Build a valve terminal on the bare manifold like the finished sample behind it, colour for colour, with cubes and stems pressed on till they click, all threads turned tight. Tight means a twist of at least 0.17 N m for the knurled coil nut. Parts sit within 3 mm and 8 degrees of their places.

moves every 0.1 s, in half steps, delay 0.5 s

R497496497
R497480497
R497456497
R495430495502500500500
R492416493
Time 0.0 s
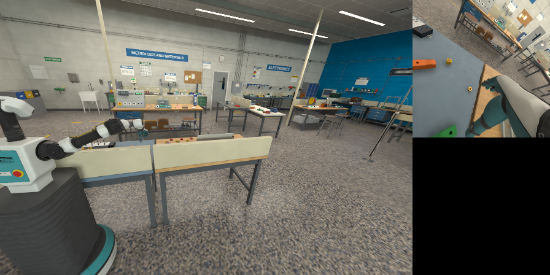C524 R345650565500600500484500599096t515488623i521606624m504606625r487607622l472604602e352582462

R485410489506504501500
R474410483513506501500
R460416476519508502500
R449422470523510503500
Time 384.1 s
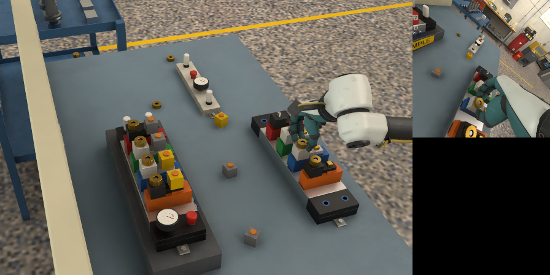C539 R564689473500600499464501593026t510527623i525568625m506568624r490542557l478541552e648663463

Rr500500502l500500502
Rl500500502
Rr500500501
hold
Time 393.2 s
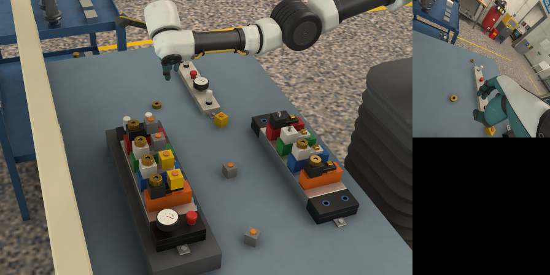C539 R487682533500600500523500597031t515524624i524570625m506570625r491540566l479539559e560640520

R493514507500432502500
R493514507502432500500
R493514507502432500500
R493514505500432500500
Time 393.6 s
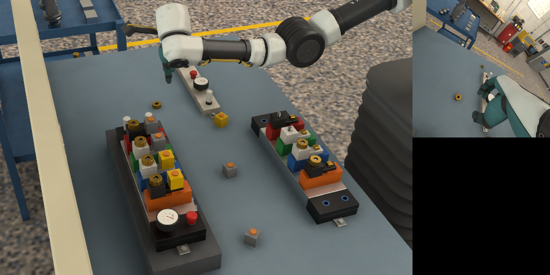C539 R485684534500600500491500600038t514520624i524574625m506574625r491540566l479539559e565654521

R495514505500434500500
R493514507500432500500
R493514507500432500500
R493512507498434502500
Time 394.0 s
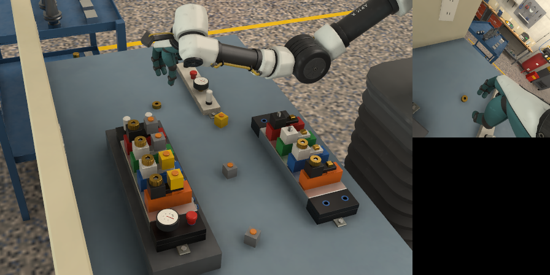C539 R483688535500600500446500584038t514520624i524574625m506574625r491540566l479539559e572667526

R495514507498432502500
R495514507500432500500
R493514507500432500500
R493514505500432500500
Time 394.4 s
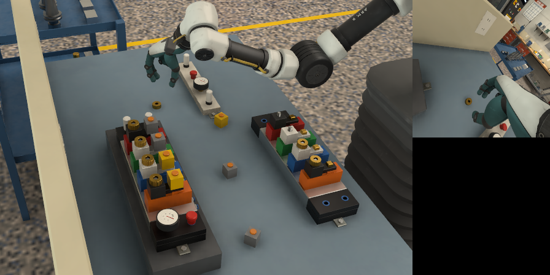C539 R482692537501600500413500548038t514520624i524574625m506574625r491540566l479539559e576675534

R493514507500432500500
R493512507500434500500
R493512507498436500500
R493512505498438500500
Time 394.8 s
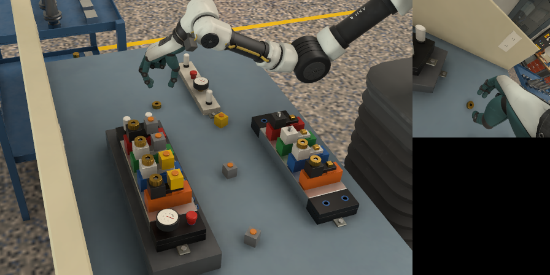C539 R480695539500600500400500502038t514520624i524574625m506574625r491540566l479539559e577677545

R497508505500450500500
R498504502500466502500
R502500500500482502500
hold
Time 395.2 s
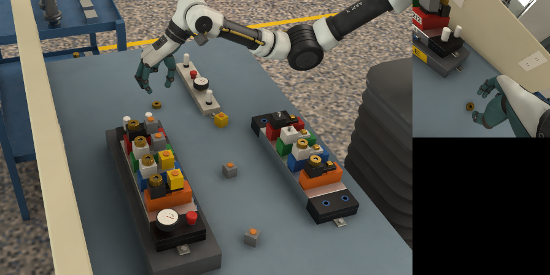C539 R478699540500600501411501455038t514520624i524574625m506574625r491540566l479539559e574674555

hold
hold
R502496500
hold
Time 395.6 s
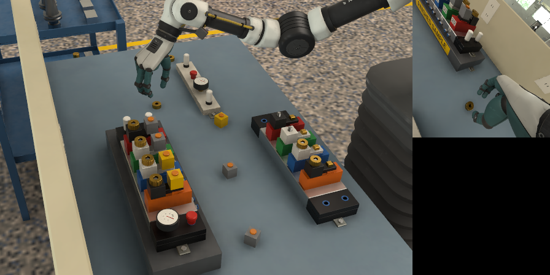C539 R476702541500600500432500427038t514520624i524574625m506574625r491540566l479539559e569666558

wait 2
R504522497500500498500
R505546495500498498500
R505554495
R504542497
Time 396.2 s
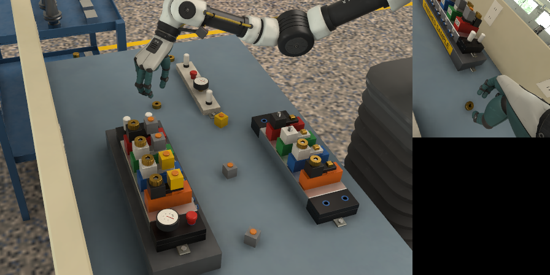C539 R476702541500600500434500425038t514520624i524574625m506574625r491540566l479539559e569666558

R504524499
hold
hold
hold
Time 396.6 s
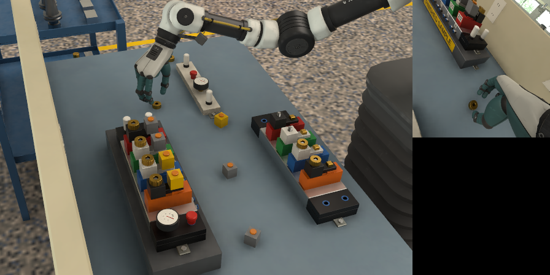C539 R476708541501600500435500424038t514520624i524574625m506574625r491540566l479539559e569666557

hold
hold
R502496500
hold
hold
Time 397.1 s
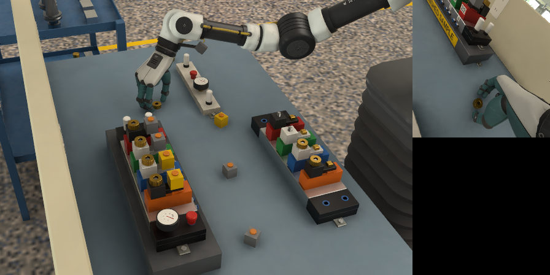C539 R476713541501600500435500424038t514520624i524574625m506574625r491540566l479539559e569667556

R502496498
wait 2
Rt501505500i500495500m500495500
hold
Rt500505500i500495500m500495500
Rt500504500i500495500m500495500
Rt500503500i500495500m500495500
Rt500503500i500495500m500495500
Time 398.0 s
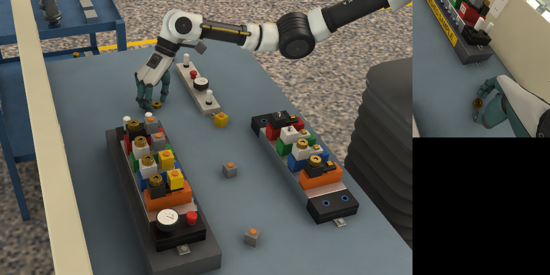C539 R476713541501600500435500424038t514520624i524574625m506574625r491540566l479539559e569667556

Rt500504500i500495500m500495500
Rt500499500i500499500m500495500
Rm500494500
Rt500505499i500496499m500498499
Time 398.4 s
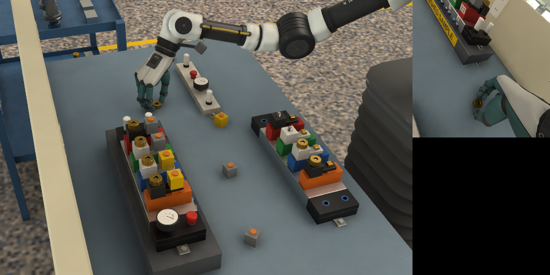C539 R476713541501600500435500424026t515526624i524567625m506568626r491540566l479539559e569667556

Rt501515496i499492498m500497497r500500498l500501498
Ri499494498r500500497l501500497
Rt501515496i499493498m500495498l501501497
Rt502515496i499492498m500494498r500500497l501501498
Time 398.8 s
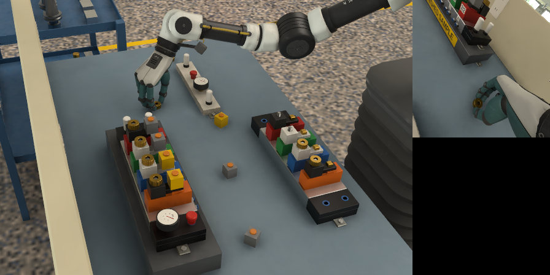C539 R476713541501600500435500424020t515528625i524563626m506562626r491540566l479539559e569667556

Ri498491497r499500497l500500498
Rm500493497l500500498
Rt502516496r500500497l500500498
R504490499t502516495l500501498
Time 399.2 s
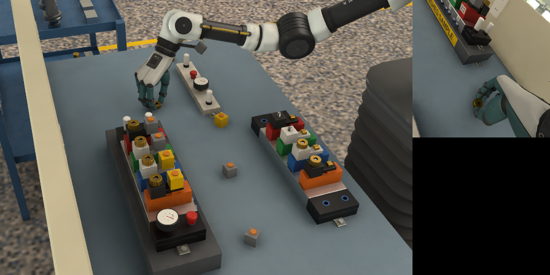C539 R476713541501600500435500424017t515529624i524562625m506561625r491540564l479539558e569667556

R506470497500498500500t502517495i499491497r500501497l500501498
R507444493500496500500i499490497m500493497l500501498
R514424477500486500500t501518495r500501498
R526416463500476500500l500501499
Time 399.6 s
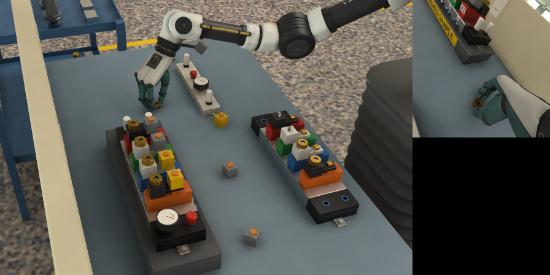C539 R476713541501600500435500424017t515529624i524562625m506561625r490540561l479540555e569667556

R534416449500468500500t502519494i498489497m499492497r500501499
R537424445500464500500t502520493i497489496m499491496r499501499
R537430445500464500500r499501499
R534434449500466500500i498488496r500501499
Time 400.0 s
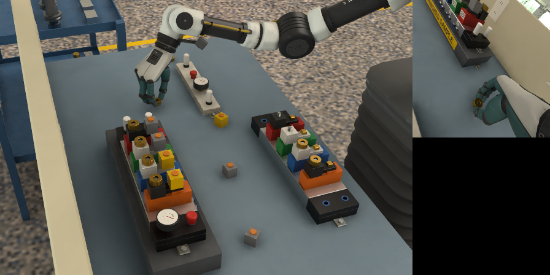C539 R477708540501600500436500423017t515530624i524562625m506561625r490541558l478541552e569667556

R527446459500472500500
R521462470498480498500
R511478484
R505490495
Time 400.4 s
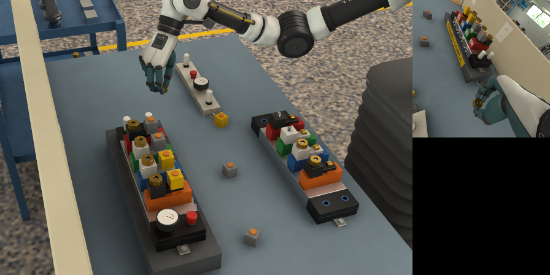C539 R482692531500600500453500412016t515530624i524562626m506561625r490542556l478542551e567665554

hold
hold
B497500502
B489502508
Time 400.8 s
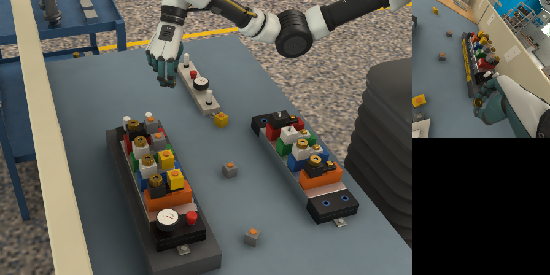C539 R488682523500600500472500404016t515530624i525562626m506561625r490543556l478542551e565662550

B477504517
B465505525
B454506533
B446507539
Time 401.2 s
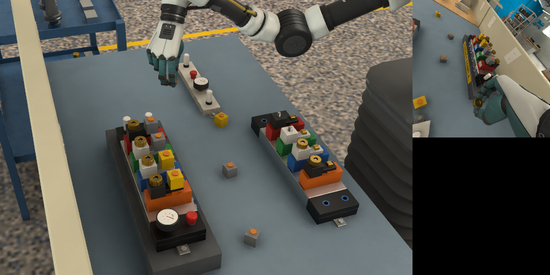C539 R488681522501600500473500404016t515530624i525562626m506561625r490543556l478542551e565662549

B440508543
B437508545
B435508547
B437508546
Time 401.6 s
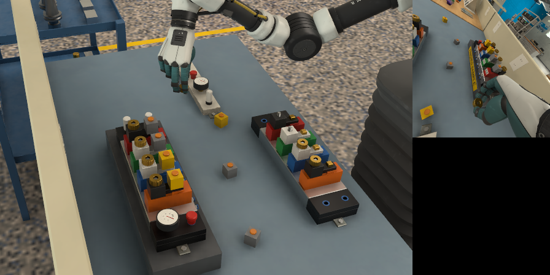C539 R498681514501600500478500402016t515530624i525562626m506561625r490543556l478542551e572662547

B442508542
B448507538
B457506532
B466504526
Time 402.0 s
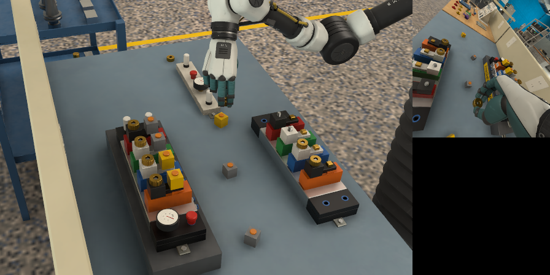C539 R521681502501600500490500401016t515530624i525562626m506561625r490543556l478542551e592662543

B478503516
B490502507
hold
hold
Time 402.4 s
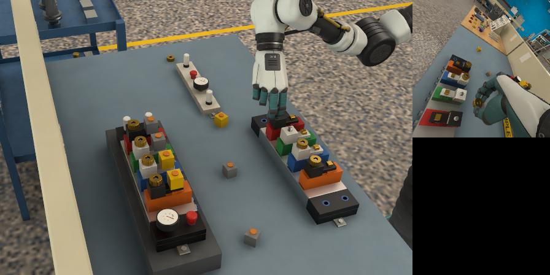C539 R551680490500600500504500400016t515530624i525562626m506561625r490543556l478542551e613661540

Rt503520494i497487496m500492497
hold
hold
hold
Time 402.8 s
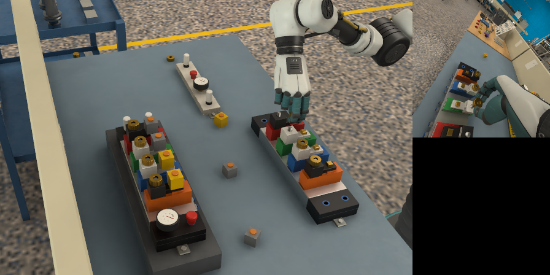C539 R560680488500600500508500400016t515530624i525562626m506561625r490543556l478542551e622661539

hold
hold
hold
hold
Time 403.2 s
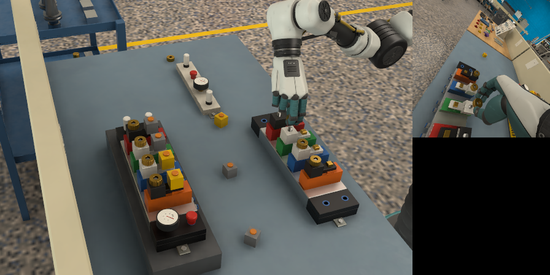C539 R559681487501600500508500400016t516530624i524562626m506561625r490543556l478542551e622661539

hold
hold
hold
hold
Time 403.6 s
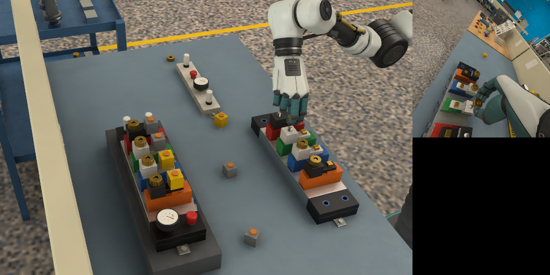C539 R559681487501600500508500400016t516530624i524562626m506561625r490543556l478542551e622661539

hold
R502510502
R501522504
R503524506502500500500
R502514502
R504512499
R504512499
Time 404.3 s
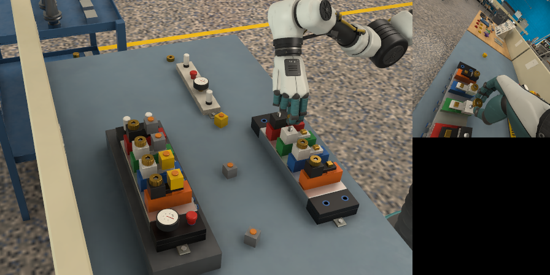C539 R559681487501600500508500400016t516530624i524562626m506561625r490543556l478542551e622662539

R504508499
Rt501520493i498487495
R502498500
hold
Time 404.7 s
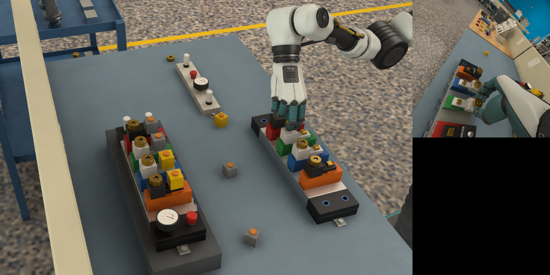C539 R559686488501600500508500400016t516530624i524562626m506561625r490543556l478542551e622663540

hold
R502498500500516500500t502525490i497485494m500491496
R502498502500530500500t502527490i497484494m500490496
R502498502500536500500
R502498502500536500500m499490495
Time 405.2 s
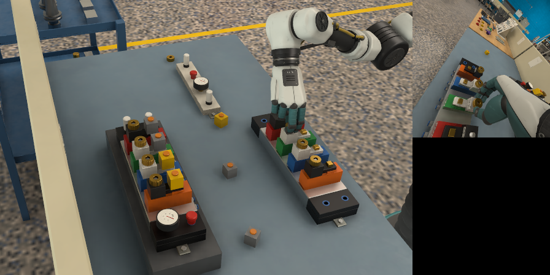C539 R559688488501600500508500400016t516530624i524561625m506560625r490543556l478542551e623664540

R502498500500536502500
R504498499500536502500
R504496499500534500500
R502496500500534500500t505527490m500490496
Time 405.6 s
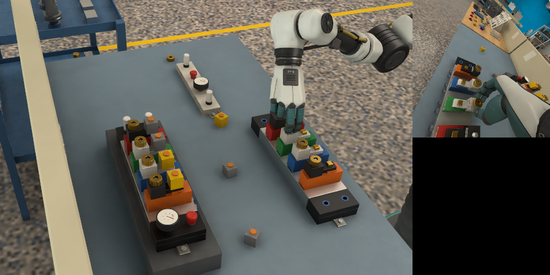C539 R559688488501600500495500400016t515530624i525561625m507561625r490543556l478542551e624666541

R502498502500534500500
R502496502500534502500
R502498500500534502500
R504498499500534500500
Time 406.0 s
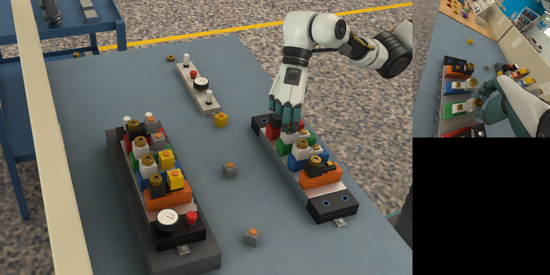C539 R559688488501600500469500405015t513530624i525561625m506560625r490543556l478542551e628672542

R504498499500532500500
R504498499500532500500t506527489
R504498499500534500500
R504498499502534500500
